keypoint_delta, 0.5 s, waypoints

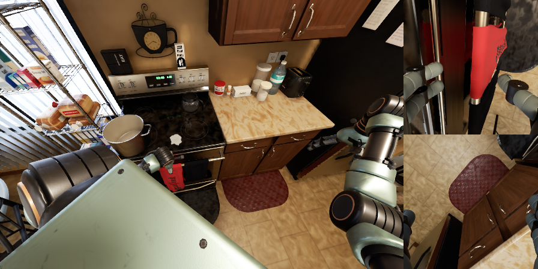R 535 480 294, 0 100 0, -83 0 56, 126, tips 0 -75 146, 12 74 147, -12 74 147. L -187 726 386, -9 93 37, 17 38 -91, 63, tips 0 40 145, 12 -40 146, -12 -40 146. Head 34 50. Camera 1645, 0 77 64, 100 0 0

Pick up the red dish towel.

R501500500499500499499501499 L485565505497493515504507482t500490500i500510500m500510500
